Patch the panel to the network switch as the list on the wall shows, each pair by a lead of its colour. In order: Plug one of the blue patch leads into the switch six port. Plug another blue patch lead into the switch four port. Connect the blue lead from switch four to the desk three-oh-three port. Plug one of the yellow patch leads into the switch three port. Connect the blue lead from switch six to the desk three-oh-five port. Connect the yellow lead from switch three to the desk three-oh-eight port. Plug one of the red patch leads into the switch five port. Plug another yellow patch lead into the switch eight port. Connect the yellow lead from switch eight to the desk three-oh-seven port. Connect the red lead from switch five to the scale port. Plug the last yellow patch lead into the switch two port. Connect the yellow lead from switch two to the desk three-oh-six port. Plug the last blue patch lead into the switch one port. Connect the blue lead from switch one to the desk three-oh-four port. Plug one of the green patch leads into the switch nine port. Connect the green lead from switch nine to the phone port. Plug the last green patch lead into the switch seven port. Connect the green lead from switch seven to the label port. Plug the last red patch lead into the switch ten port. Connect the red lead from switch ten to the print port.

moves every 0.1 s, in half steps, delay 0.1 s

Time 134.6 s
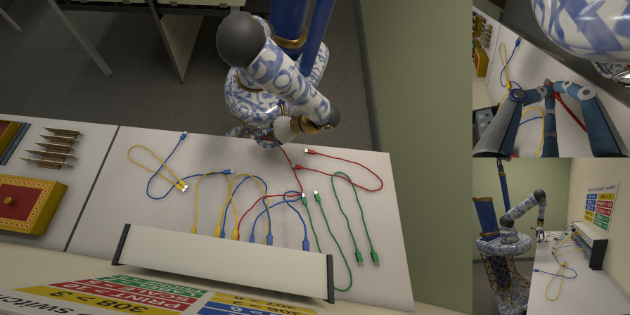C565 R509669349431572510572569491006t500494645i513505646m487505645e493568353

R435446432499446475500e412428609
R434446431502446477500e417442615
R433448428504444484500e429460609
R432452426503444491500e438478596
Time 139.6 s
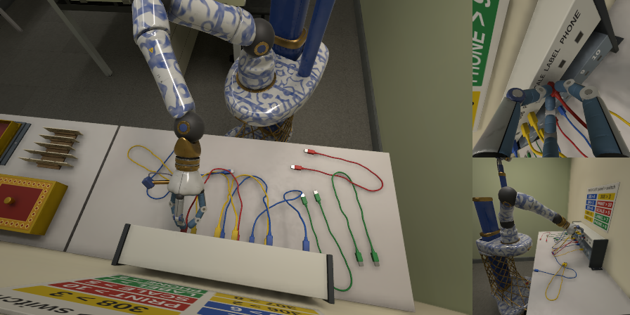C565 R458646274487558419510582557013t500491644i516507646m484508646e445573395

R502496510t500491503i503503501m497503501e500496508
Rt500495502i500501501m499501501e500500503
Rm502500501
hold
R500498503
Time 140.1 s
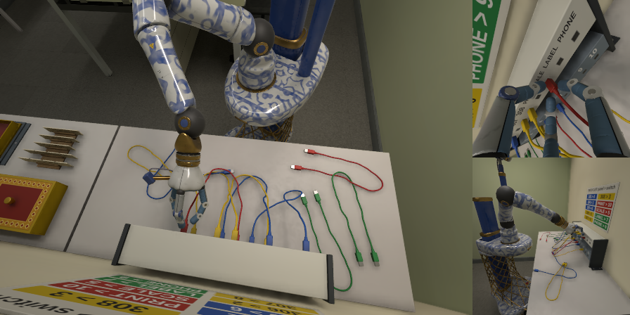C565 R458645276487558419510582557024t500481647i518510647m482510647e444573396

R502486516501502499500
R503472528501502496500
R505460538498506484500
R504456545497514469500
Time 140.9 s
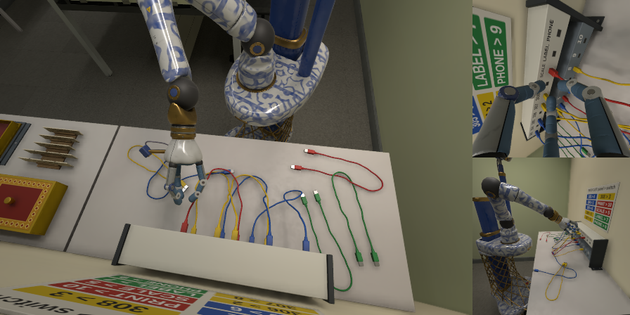C565 R459634289494559419544574551024t500481647i517510647m483510647e449563413

R474514536503526442500e488514541
R472518535505526443500e457554550
R471522536506526442500
R470526535507528440500
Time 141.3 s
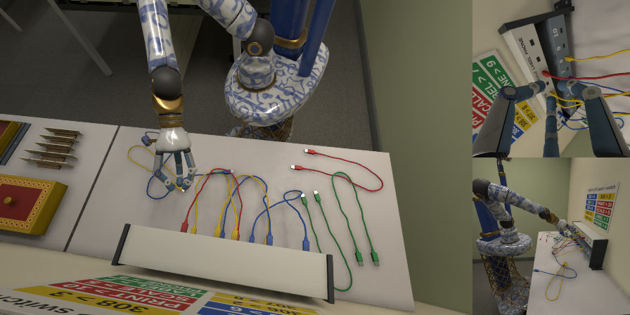C565 R454636298504560420581545538024t500481647i517510647m483510647e446567423

R470528532512528442500
R471528533512526445500
R470526532513528446500
R468526533516528443500
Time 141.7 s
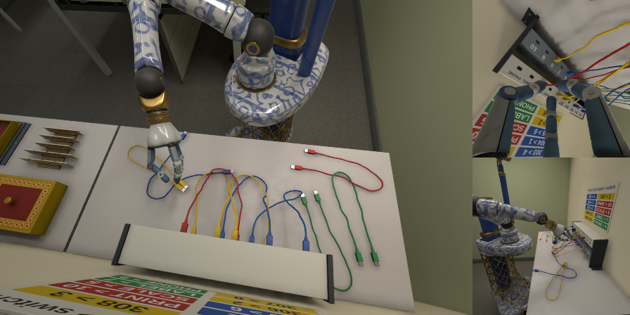C565 R447642306515561422598502520024t500481647i517510647m483510647e436586434

R470526532517528444500
R470526532520530447500
R470526532522530449500
R470526532522530449500
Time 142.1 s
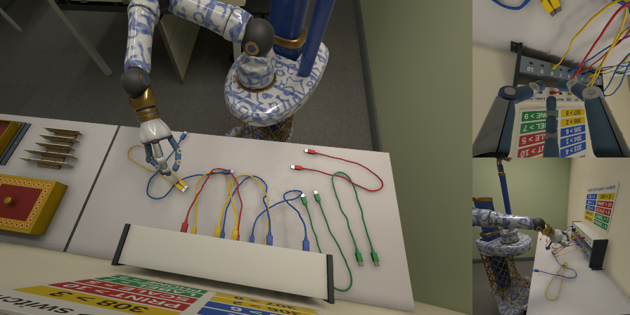C565 R441648313524563426591459496024t500481647i517510647m483510647e434595439

R468526533524530449500
R470526532526530450500
R471526530527530451500
R470526532527530451500
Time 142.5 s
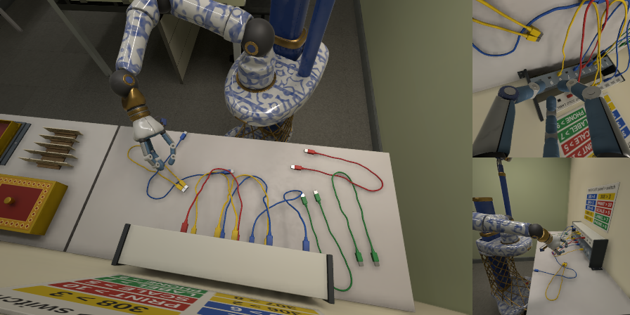C565 R434654321534564431560429464024t500481647i517510647m483510647e433599442

R470526532529530453500
R471528530530530454500
R474530527534530455500e495500485
R475532526536532457500
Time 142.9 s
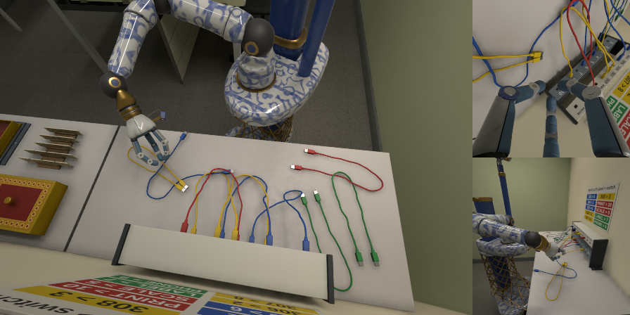C565 R427661328543565437520425437024t500481647i517510647m483510647e433599440

R475536523535532458500
R482542519536530460500
R492554509536530462500
R501560499532526470500
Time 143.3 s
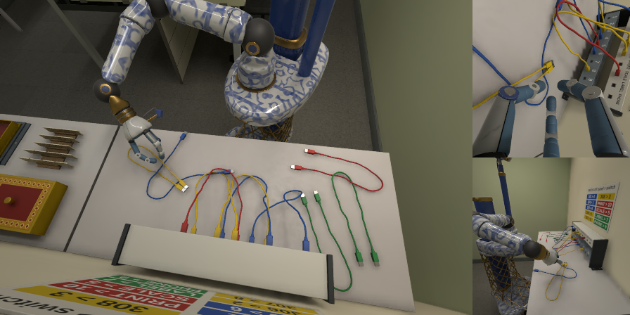C565 R423669333550566444481445419024t500481647i517510647m483510647e431600433

R506552494524518478500
R507534493515512487500
R504518496508506494500
hold
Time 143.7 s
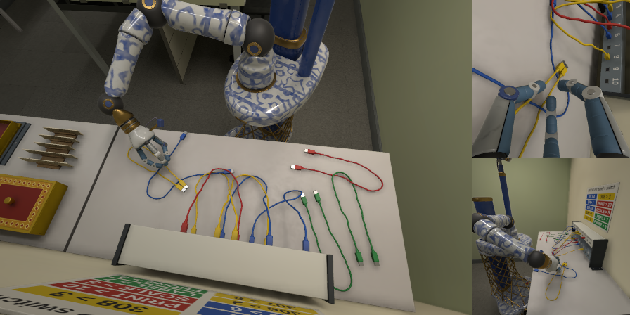C565 R424679332553566448463463415024t500481647i517510647m483510647e429603428

hold
hold
R501516490
R504534482
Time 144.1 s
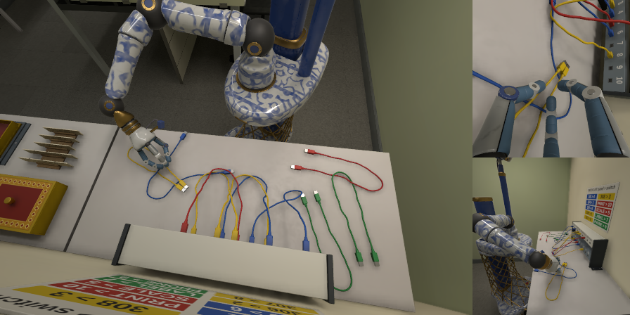C565 R424680332553567448463463415024t500481647i517510647m483510647e429603428

R505536483
R505528489
R504524493
R503520497
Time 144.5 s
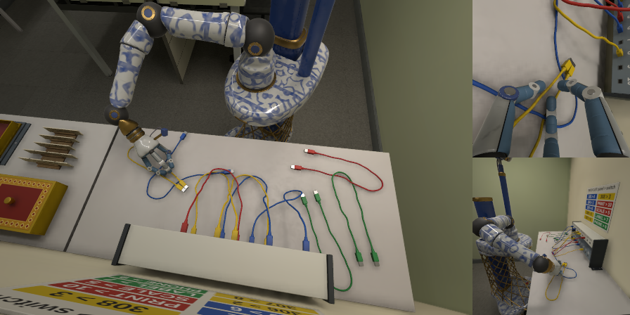C565 R425688328553567448463463415023t500482646i517510647m483510647e428608424

R501514499
Rt500502501i495497500m503496500
hold
Rt500501502i495497500m503495500
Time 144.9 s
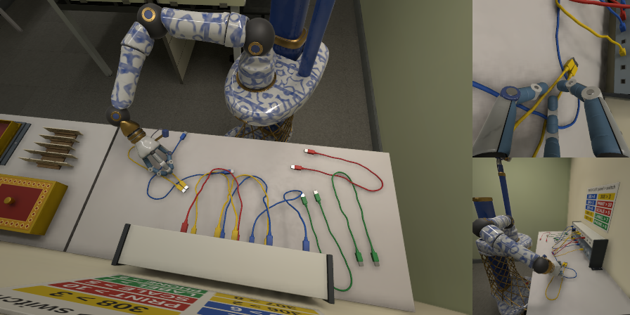C565 R425689328553567448463463415015t500487645i514508647m487511647e428608424

Rt500501502i495497499m503495500
Rt500501502i495497500m503495500
Rt500501502i495497500m503495500
Rt500502502i495497500m503495500
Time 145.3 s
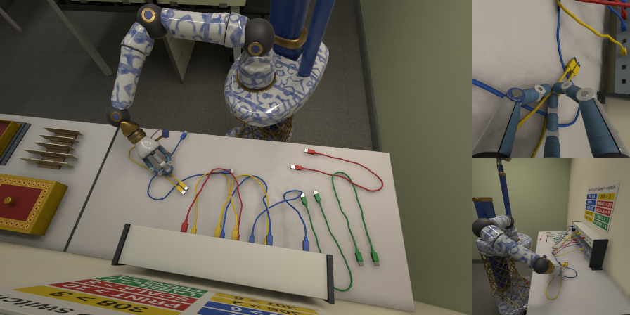C565 R425689328553567448463463415006t500491645i510506647m491509647e428609424

Rt500502502i495497500m503494500
Rt500503501i495497499m504493499
Rt500498501i494496499m505493499
Rt500501500i496498498m503494498
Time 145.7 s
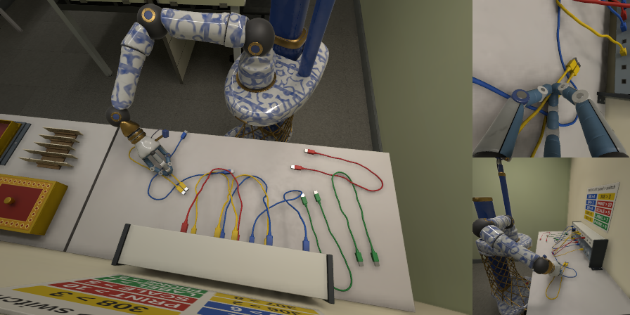C565 R425689328553567448463463415001t500494647i507504648m492509649e428609424

Rt500505498i492495495m507491495
Rt500508496i488493492m511490492
Rt500510495i486492491m514488490
hold
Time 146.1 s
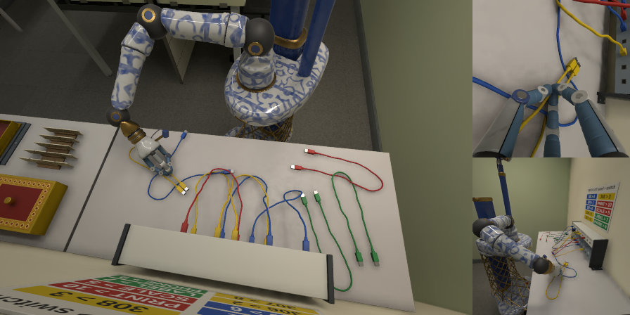C565 R425689328553567448463463415000t500495646i506504648m493508648e428609424

Rm513488491
hold
hold
hold
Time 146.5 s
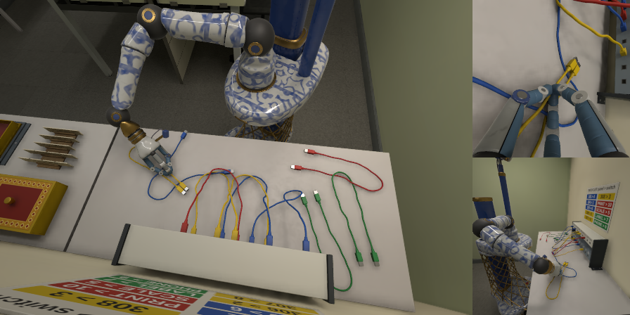C565 R425689328553567448463463415000t500495646i505504648m493509648e428609424

R506496508
R509488520500496500500
R509482525501480501500e502494504
R510484527503464503500t500509495i488492492m513489491e498502484
